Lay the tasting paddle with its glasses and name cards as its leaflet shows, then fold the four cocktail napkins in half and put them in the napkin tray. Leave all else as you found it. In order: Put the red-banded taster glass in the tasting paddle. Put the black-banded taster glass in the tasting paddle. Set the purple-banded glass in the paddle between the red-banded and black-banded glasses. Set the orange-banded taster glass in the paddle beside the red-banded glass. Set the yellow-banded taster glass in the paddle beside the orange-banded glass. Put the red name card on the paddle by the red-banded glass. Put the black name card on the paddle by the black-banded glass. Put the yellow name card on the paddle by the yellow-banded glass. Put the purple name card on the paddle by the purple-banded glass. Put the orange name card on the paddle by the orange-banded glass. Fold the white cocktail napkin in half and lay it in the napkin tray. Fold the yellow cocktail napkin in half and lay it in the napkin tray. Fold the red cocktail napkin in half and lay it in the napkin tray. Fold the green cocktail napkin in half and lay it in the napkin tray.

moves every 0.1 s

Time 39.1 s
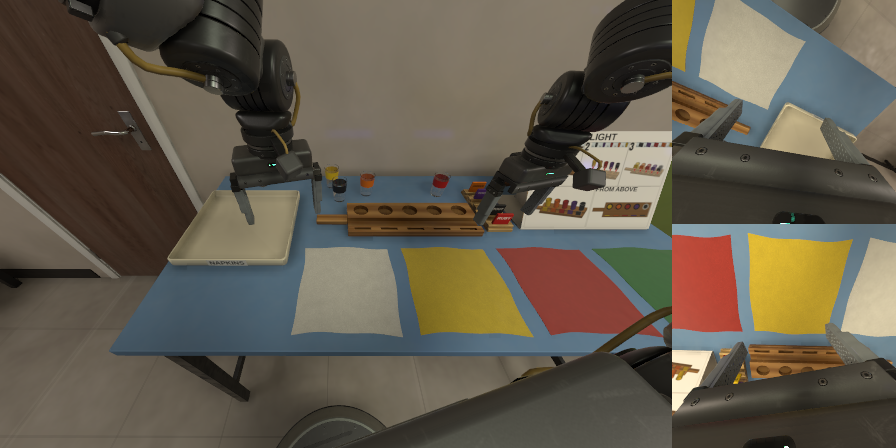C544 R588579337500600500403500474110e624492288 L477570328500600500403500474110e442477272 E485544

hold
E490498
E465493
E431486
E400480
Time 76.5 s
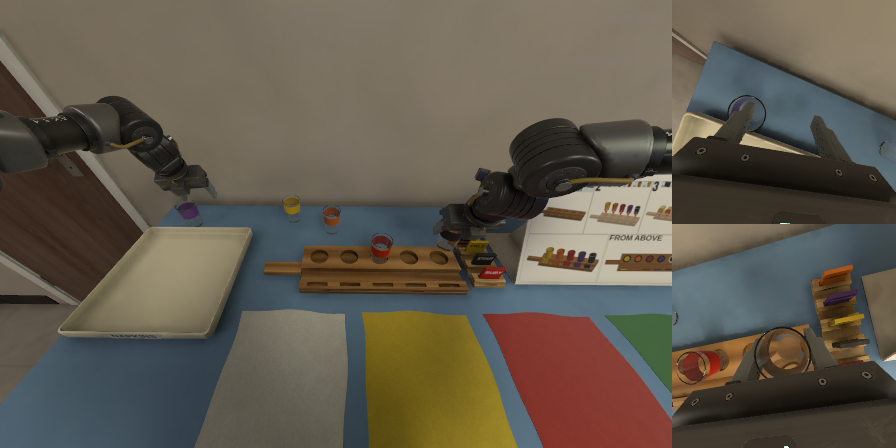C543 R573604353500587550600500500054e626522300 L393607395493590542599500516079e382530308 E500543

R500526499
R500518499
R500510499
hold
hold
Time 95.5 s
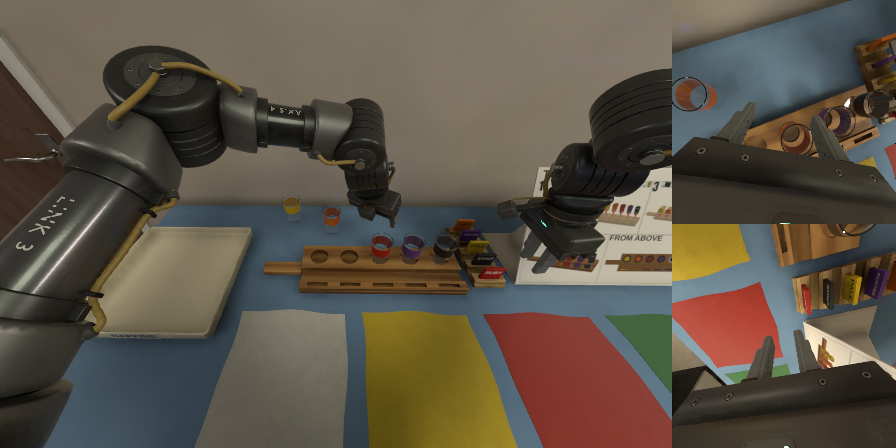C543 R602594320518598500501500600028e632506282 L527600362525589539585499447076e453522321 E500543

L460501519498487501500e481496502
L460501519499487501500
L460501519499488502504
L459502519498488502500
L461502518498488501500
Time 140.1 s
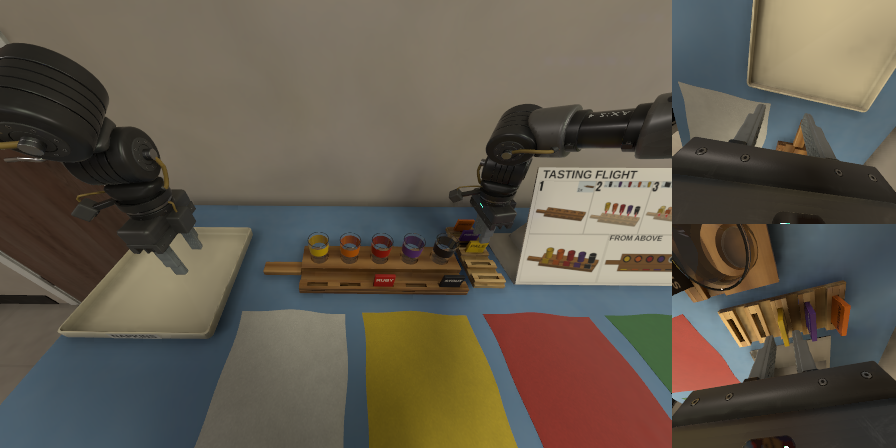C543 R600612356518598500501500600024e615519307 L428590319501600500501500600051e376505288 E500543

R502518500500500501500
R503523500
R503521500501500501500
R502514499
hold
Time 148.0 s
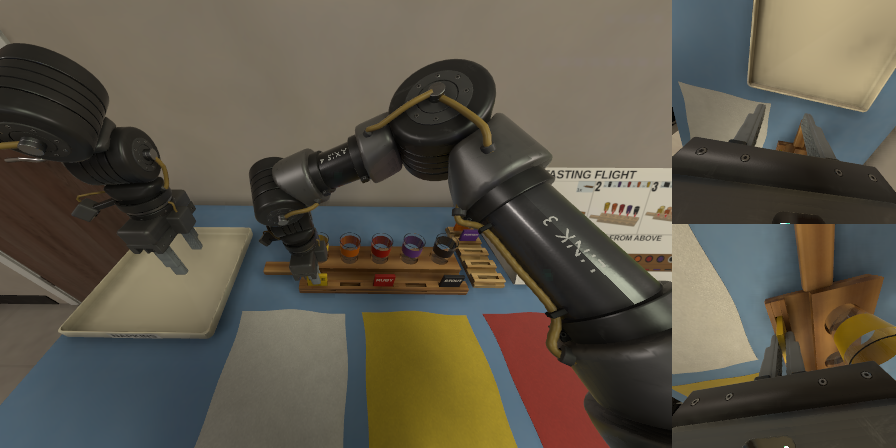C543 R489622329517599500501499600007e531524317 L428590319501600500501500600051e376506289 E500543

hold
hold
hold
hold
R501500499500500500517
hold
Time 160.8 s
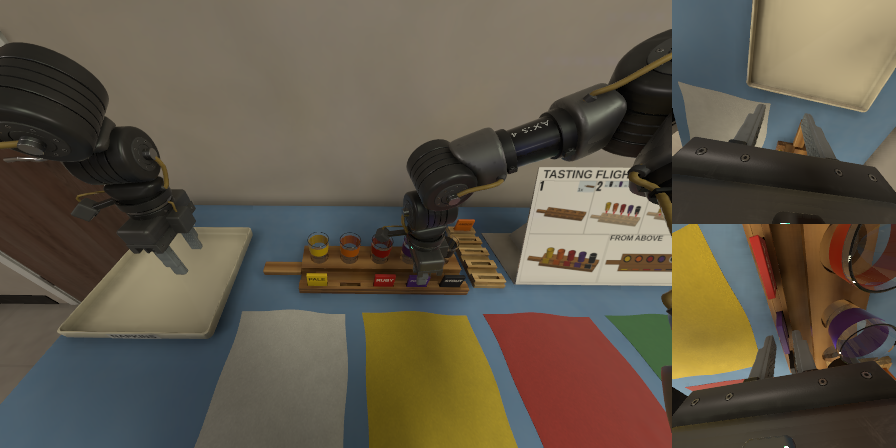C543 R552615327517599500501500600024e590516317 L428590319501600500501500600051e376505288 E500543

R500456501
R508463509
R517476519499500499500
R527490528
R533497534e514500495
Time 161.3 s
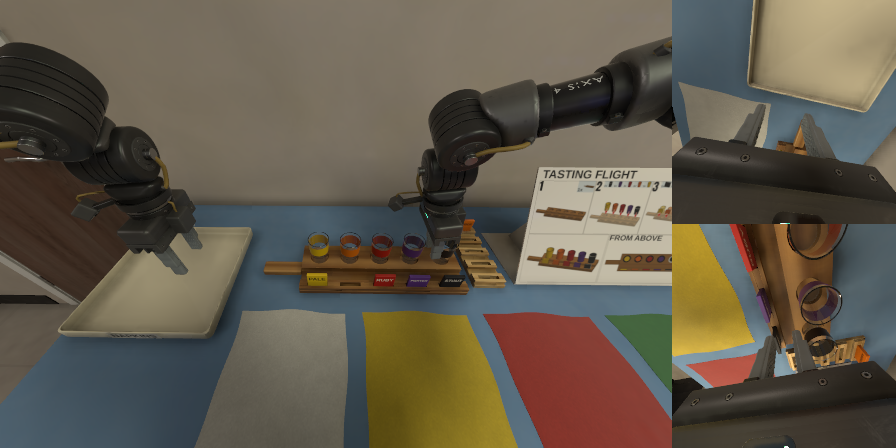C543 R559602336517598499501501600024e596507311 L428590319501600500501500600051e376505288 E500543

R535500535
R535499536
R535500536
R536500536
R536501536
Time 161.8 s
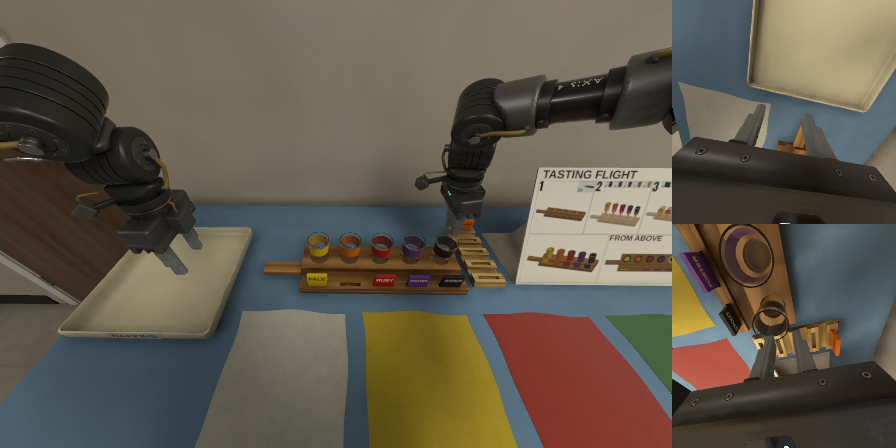C543 R578602355517598499501501600024e601510310 L428590319501600500501500600051e376505288 E500543

R535501536
R535500536
R535500537
R534502536
R532505533
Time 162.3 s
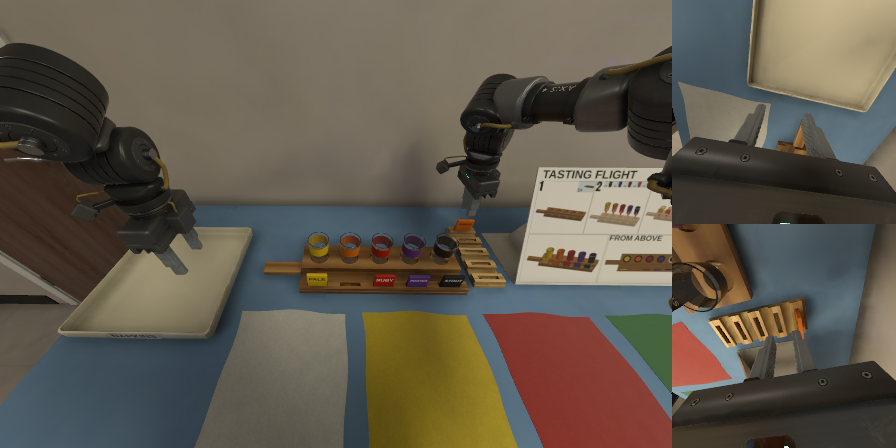C543 R596602373517598499501501600024e597516315 L428590319501600500501500600051e376505288 E500543

R523513524
R512521514
R505525505
R501521502e505517504
R500512500
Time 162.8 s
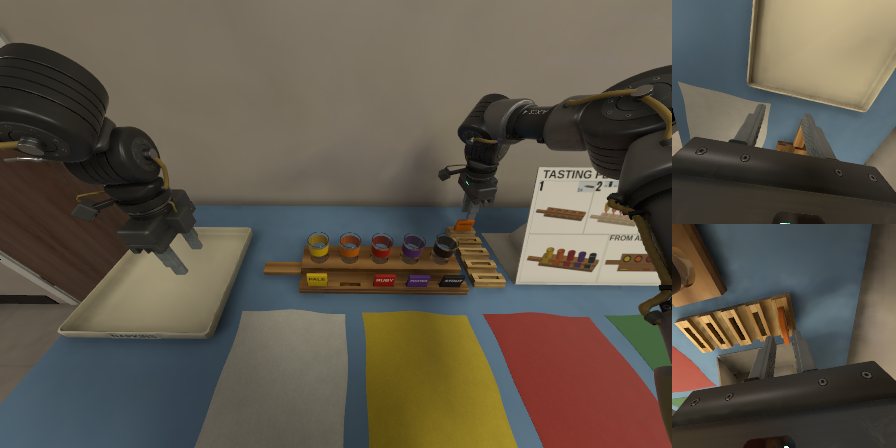C543 R601612379518598499501501600024e595525319 L428590319501600500501500600051e376505288 E500543

hold
hold
hold
R500500500
R500502500
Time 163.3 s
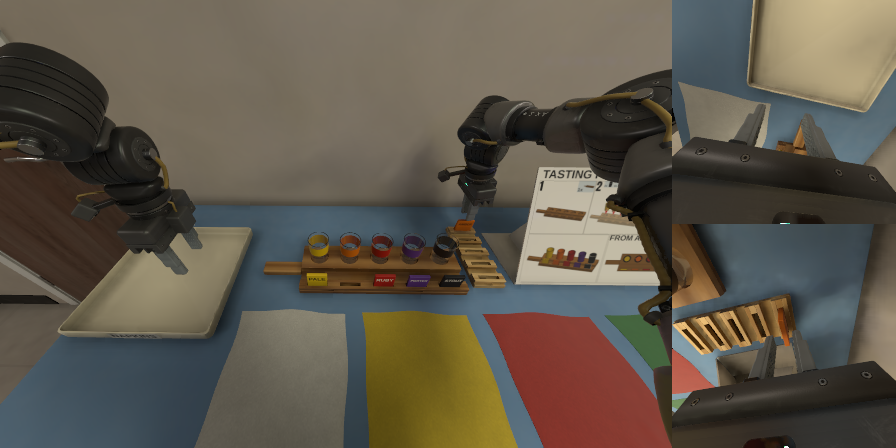C543 R601612379518598500501500600024e596526319 L428590319501600500501500600051e376505288 E500543

R502510500
R503518500
R504523500
R503521500501500501500
R502514500
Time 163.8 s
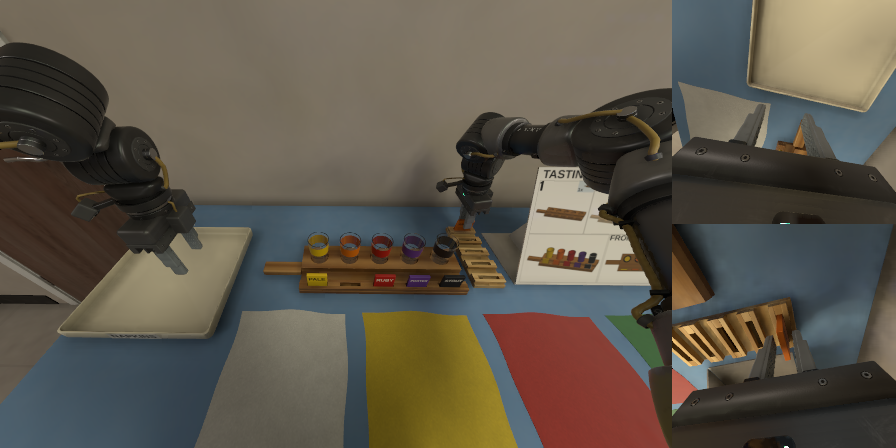C543 R602621379517598500501500600024e597532320 L428590319501600500501500600051e376505288 E500543

hold
hold
hold
hold
R501500500500501500493
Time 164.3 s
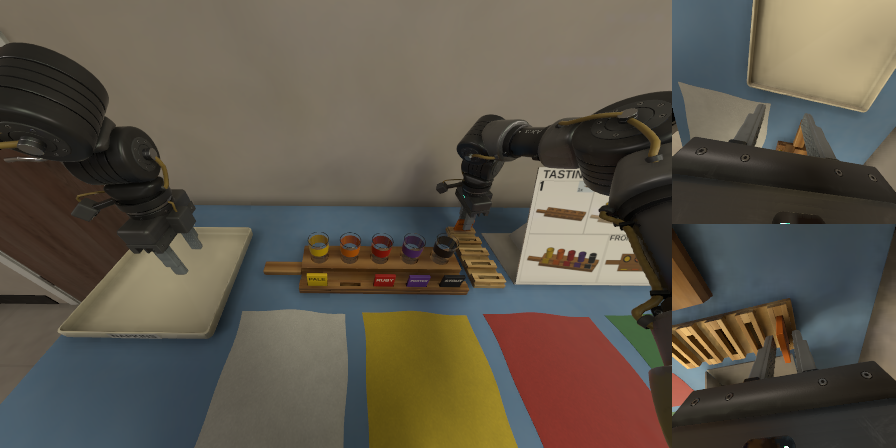C543 R602622379517599500501500600024e598532320 L428590319501600500501500600051e376505288 E500543

hold
hold
R499500500500500500493
hold
R500500500500500500496
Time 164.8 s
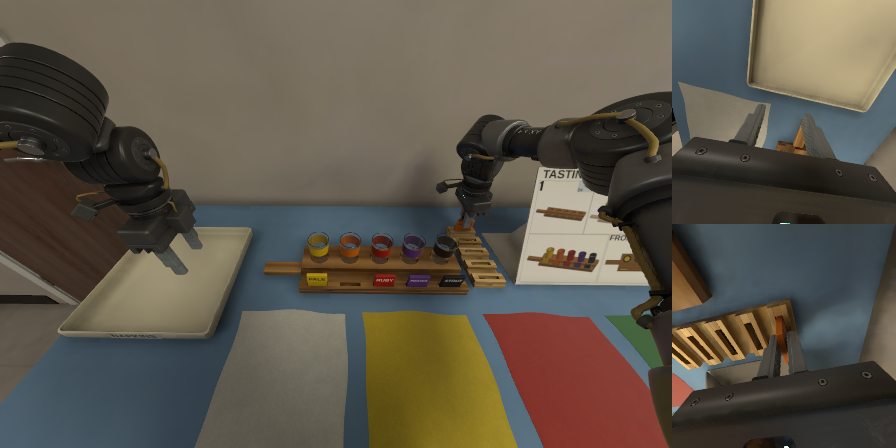C543 R602622379517599500502500600007e598532320 L428590319501600500501500600051e376505288 E500543

hold
R500500499500500500497
hold
hold
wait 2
R500490500
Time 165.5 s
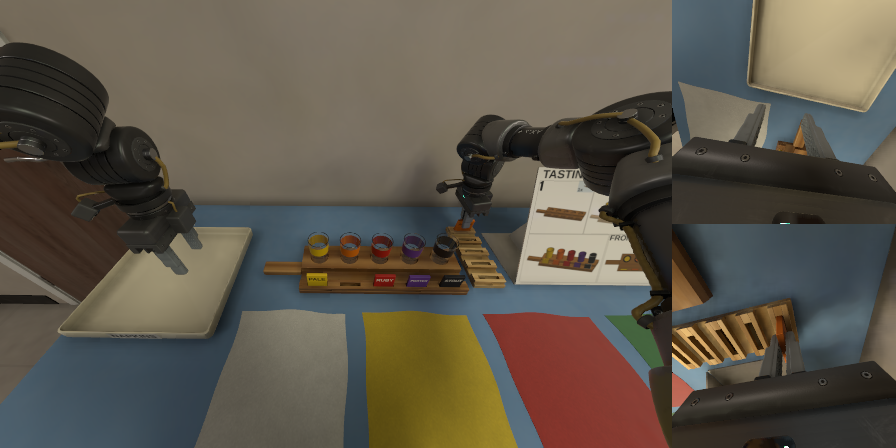C543 R602622379517599500502500600007e598532320 L428590319501600500501500600051e376505288 E500543

R500479500
R500467500500499500500
R500462497
R498468486
R497480474499500499500
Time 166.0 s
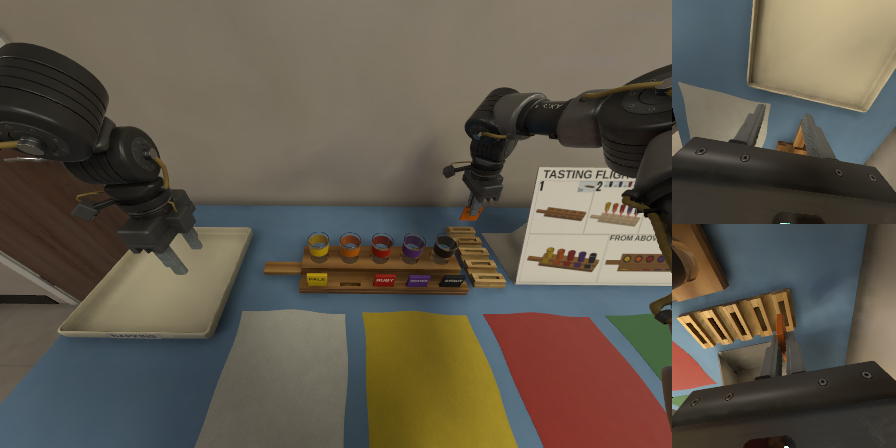C543 R602607376517599500501499600007e599522317 L428590319501600500501500600051e376505288 E500543

R496490464
R495495458
R494497456
R494497455
R494497455
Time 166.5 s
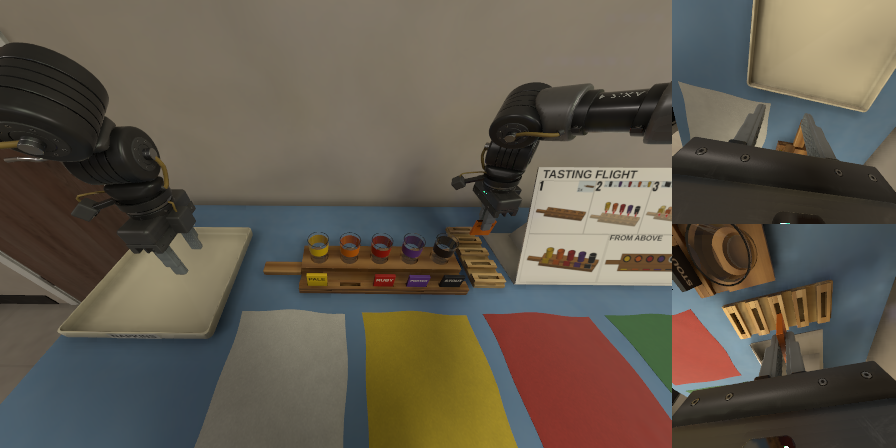C543 R599604356518598500500500600007e615515305 L428590319501600500501500600051e376505288 E500543

R493498456
R493498457e518490479
R492498459e512488482
R483498465e504489490
R472499474e494492501
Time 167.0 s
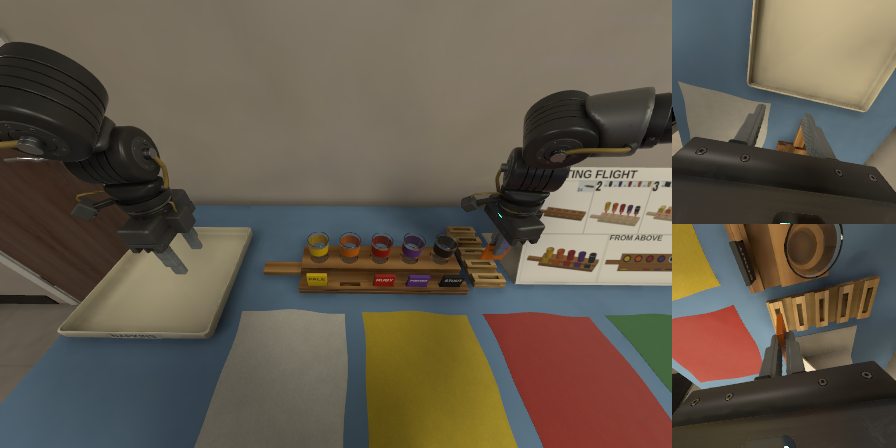C543 R594603335518598500500499600007e623511296 L428590319501600500501500600051e376505289 E500543

R463500482e484493509
R459500487e477493514
R457500491e472493516
R456500494e469494518
R456501496e466496518
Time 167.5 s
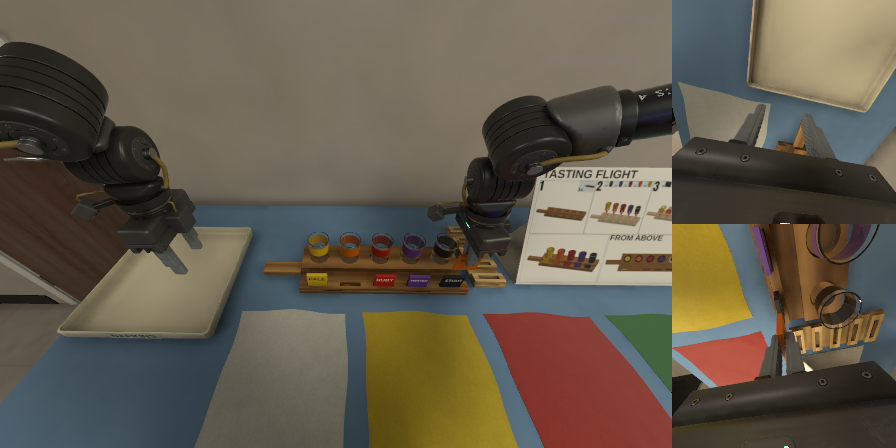C543 R574603328518598500501500600007e610507303 L428590319501600500501500600051e376505288 E500543

R456500499e464496517
R456500501e464497516
R455500501e462498515
R456500500e462499513
R456500500e462499511
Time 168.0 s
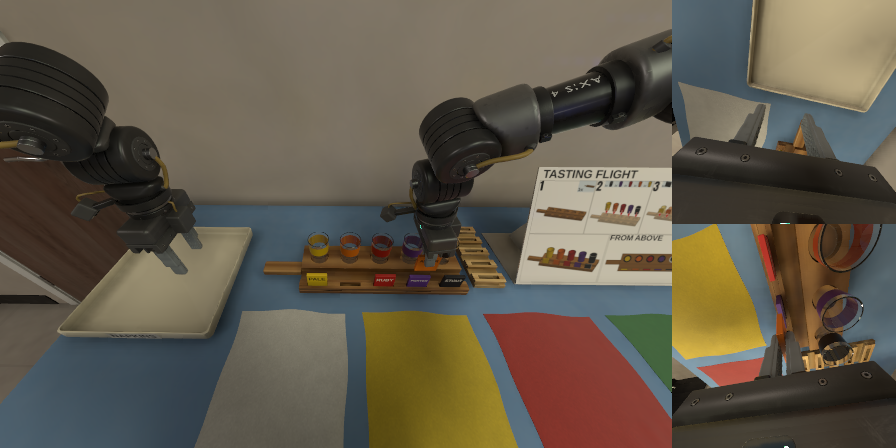C543 R551603328518598499501500600007e590505311 L428590319501600500501500600051e376505288 E500543

R456500500e461500510
R456500500e461501508
R456500500e461502506
R456500501e461502504
R456500501
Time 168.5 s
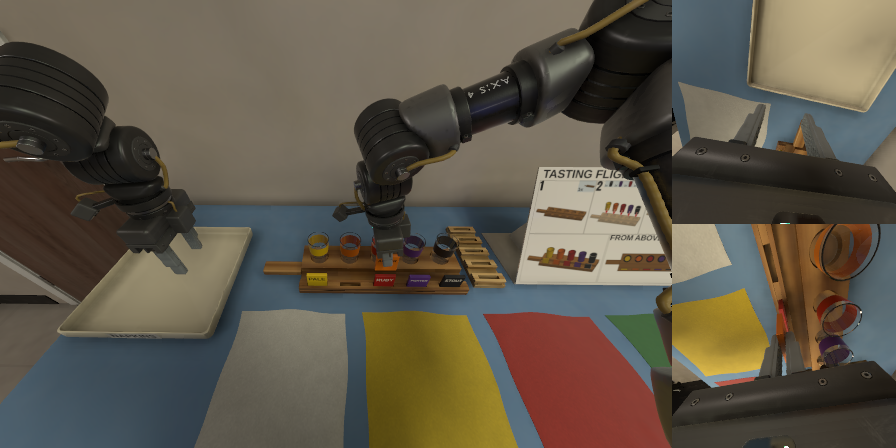C543 R528603328518598499501501600007e569506315 L428590319500600500501500600051e376505288 E500543

R458501500
R463507500
R471514500
R484523500
R495528500
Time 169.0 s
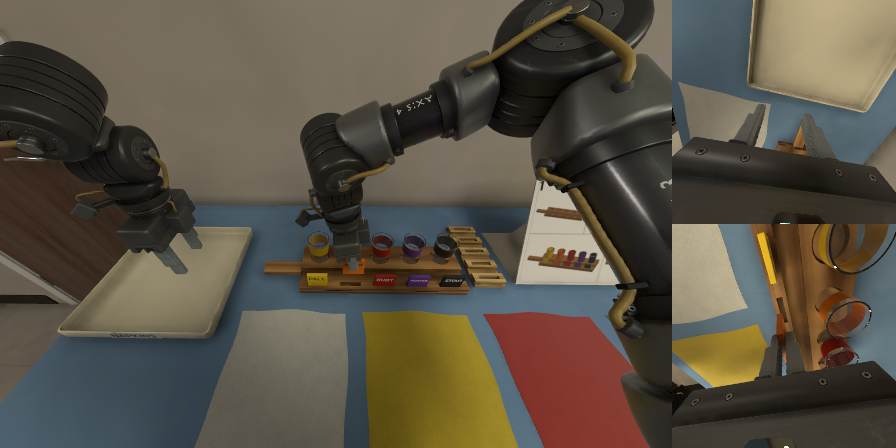C543 R511608328518598499501501600007e553511317 L428590319501600500501500600051e376505288 E500543

R501526500
R501519500
R500511499
hold
hold
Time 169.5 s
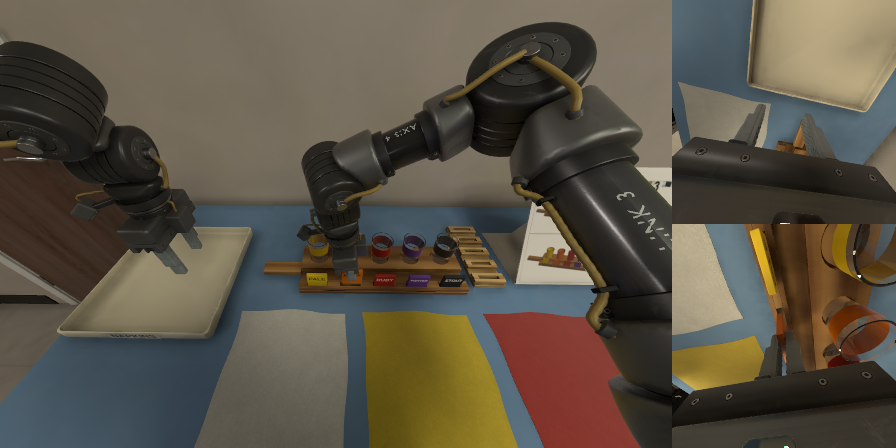C543 R511617328518598499501500600007e551517320 L428590319501600500501500600051e376505288 E500543

hold
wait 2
R500500500
R500501501
R499503501501500501500
R499504501
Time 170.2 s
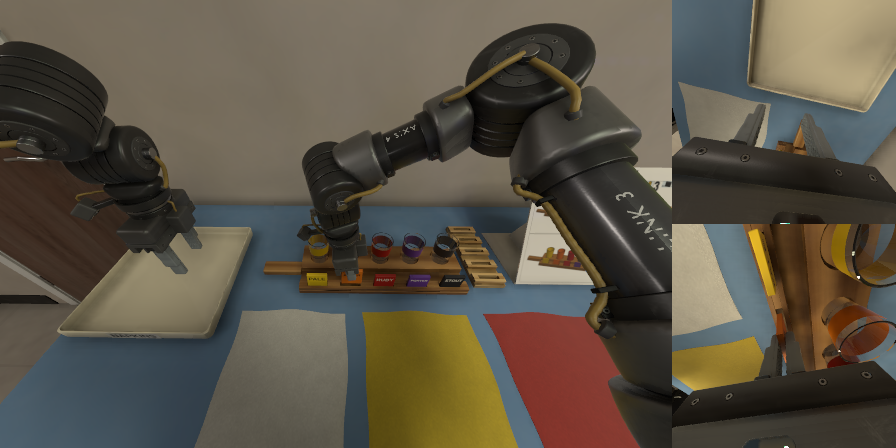C543 R511617328518598500501500600007e551518320 L428589319501600500501500600051e376505288 E500543

R499504500
R500504500
R500504500
R500504500
R500505500
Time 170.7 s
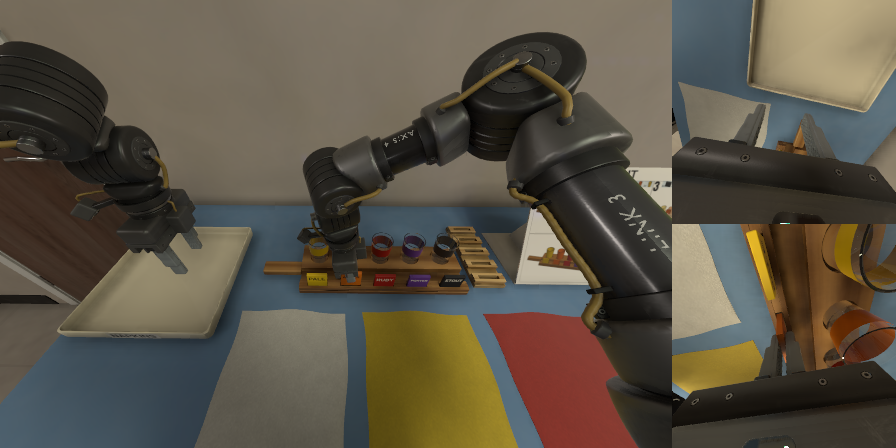C543 R510619328517599500501500600007e551519321 L428590319501600500501500600051e376505288 E500543

R500505500
R500505500
R500504500
R500504500
R500504500
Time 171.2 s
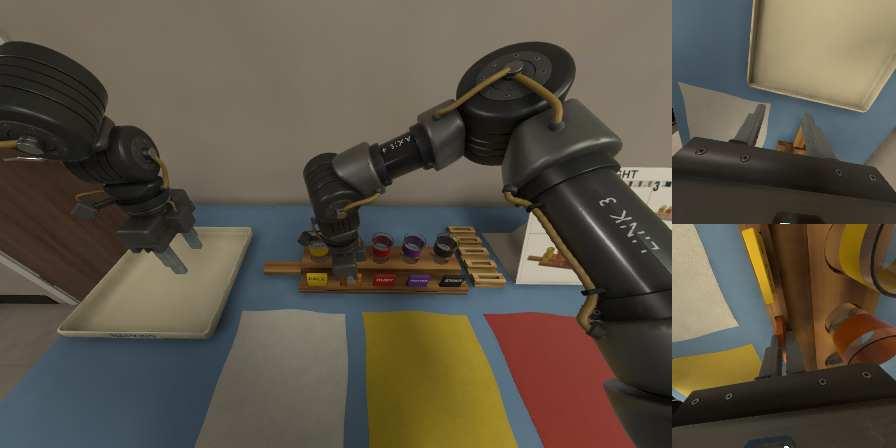C543 R510622328517599500501500600007e551521321 L428589319501600500501500600051e376505288 E500543

R500500500
hold
R500500500
hold
hold
hold
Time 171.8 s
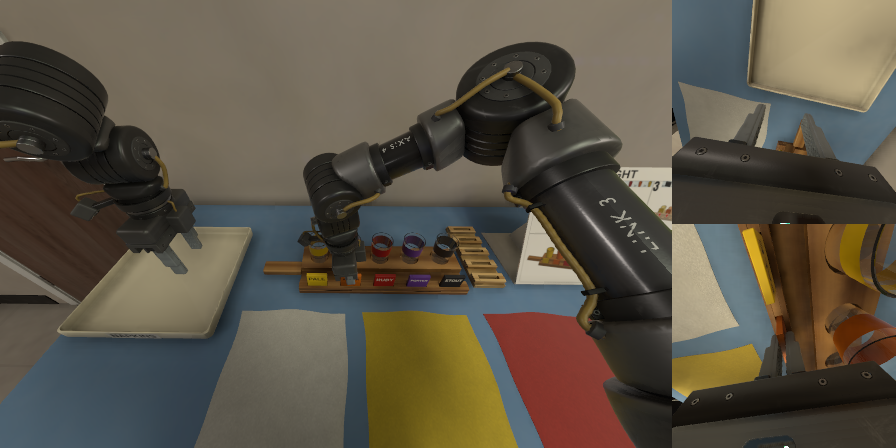C543 R510622328517599500501500600007e551521321 L428589319501600500501500600051e376505288 E500543

R500500500500500500517
hold
hold
hold
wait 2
R500492499
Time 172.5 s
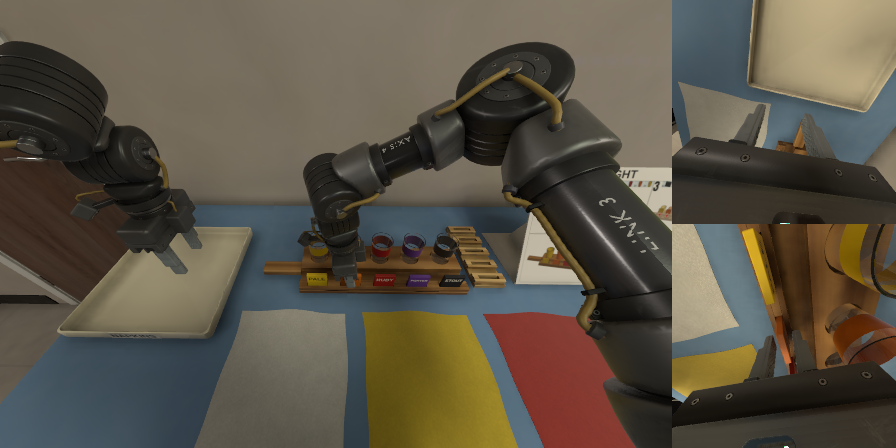C543 R510622328517599500501500600024e551521321 L428589319501600500501500600051e376505288 E500543

R499483499500500500503
R499474500
R498469500500500500505
R498466500
R498467500
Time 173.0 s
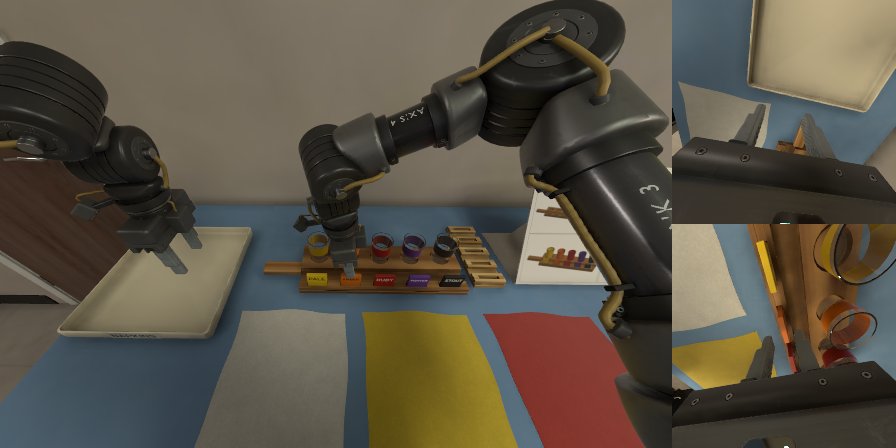C543 R509609328517599500500499600029e552512318 L428590319501600500501500600051e376505288 E500543

R498474500499501499500e499480489
R499483500e496484490
R499491500e498490494
R500497500
hold
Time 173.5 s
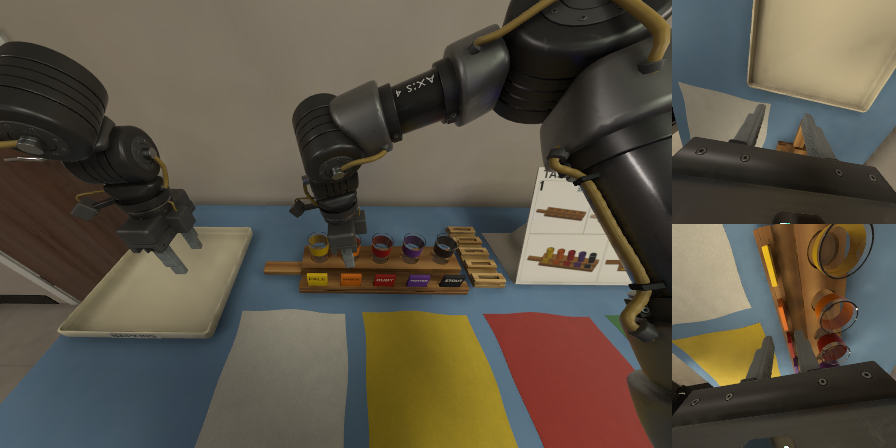C543 R509600328518598500501500600029e552506314 L428590319501600500501500600051e376505288 E500543

hold
hold
B496500500
B484500500
B468500500
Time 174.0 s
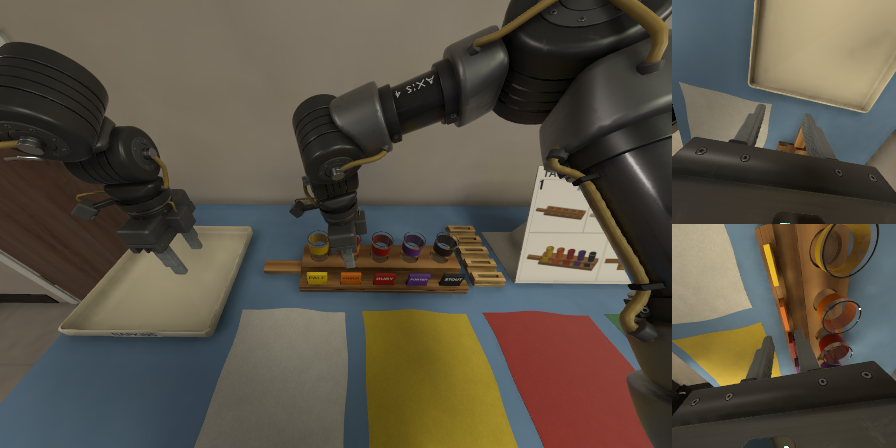C543 R509601328518598499501501600029e552506312 L428590318501600500501500600051e376505287 E500543

B454500500
B449500501
B450500501
B458500501
B471500500
